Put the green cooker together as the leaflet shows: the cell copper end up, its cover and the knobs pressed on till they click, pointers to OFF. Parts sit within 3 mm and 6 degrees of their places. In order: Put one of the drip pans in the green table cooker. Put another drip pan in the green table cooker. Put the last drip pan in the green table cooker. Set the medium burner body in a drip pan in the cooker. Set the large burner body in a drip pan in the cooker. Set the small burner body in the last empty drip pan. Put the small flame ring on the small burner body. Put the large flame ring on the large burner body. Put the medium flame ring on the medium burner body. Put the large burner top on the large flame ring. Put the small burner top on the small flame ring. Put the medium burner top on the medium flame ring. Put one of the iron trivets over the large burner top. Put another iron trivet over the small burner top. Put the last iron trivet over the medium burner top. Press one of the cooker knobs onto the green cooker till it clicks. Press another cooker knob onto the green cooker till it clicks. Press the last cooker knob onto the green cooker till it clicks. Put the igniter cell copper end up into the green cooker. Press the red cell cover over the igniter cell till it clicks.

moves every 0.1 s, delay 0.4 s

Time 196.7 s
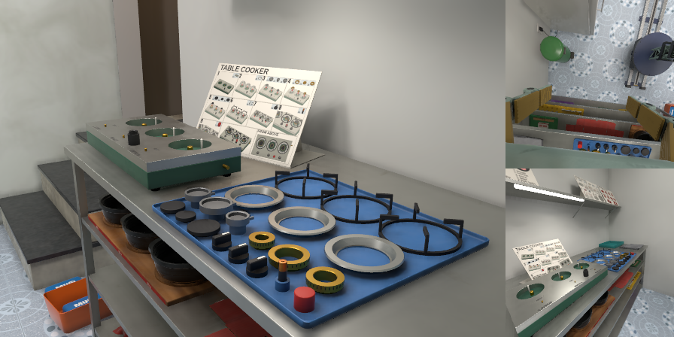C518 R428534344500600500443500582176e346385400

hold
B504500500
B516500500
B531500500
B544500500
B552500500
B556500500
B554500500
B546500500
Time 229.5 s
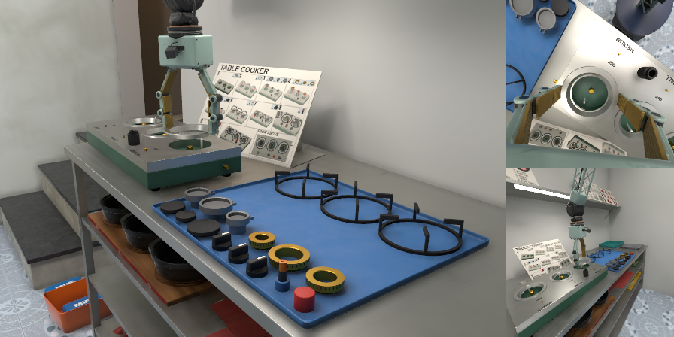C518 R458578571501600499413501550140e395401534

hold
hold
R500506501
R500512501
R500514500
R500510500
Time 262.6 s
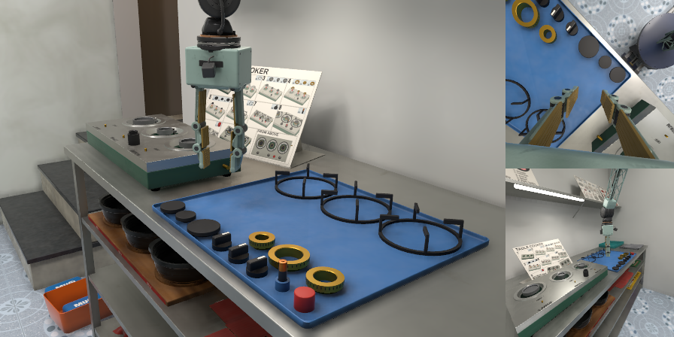C518 R486581500498600502405498531060e415404488

R524513451498496498500
R522514454499497499500
R520516458499498499500
R514516471
R508515484
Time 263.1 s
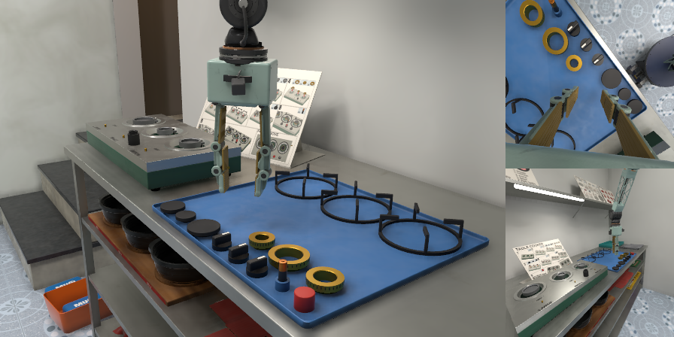C518 R497585476498600501402498522060e421411475

R503509494
R501504499
hold
hold
R500509501
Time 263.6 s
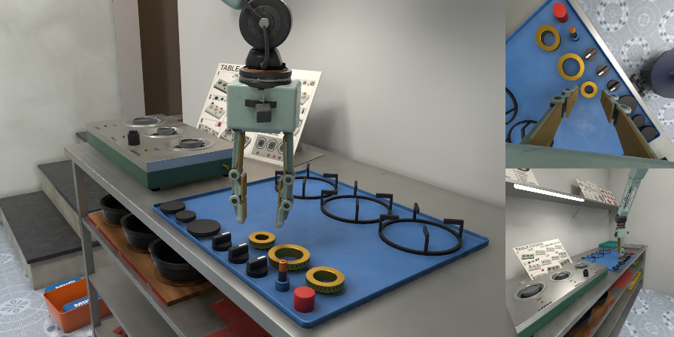C518 R506593457498600502402498518060e429421463

R499516501
R499521501
R499516500
R500509500
R501504500
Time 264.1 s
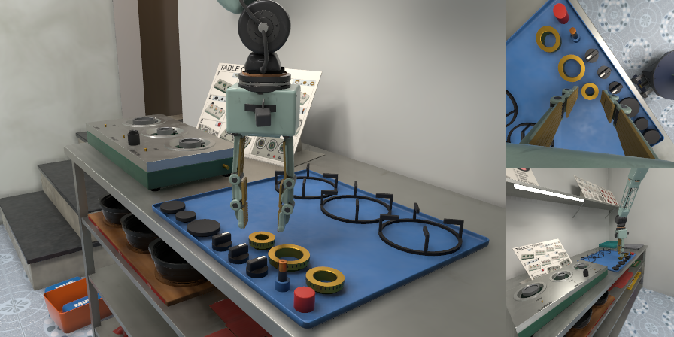C518 R506594458499600500402499519060e429421464

hold
R500500500499500499479
hold
R500499500500500500500
hold
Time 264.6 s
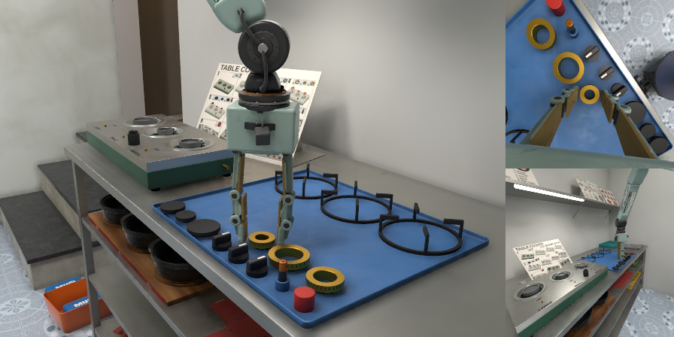C518 R506601458499600500402499519060e432426464

R500500500
hold
hold
hold
R499489502
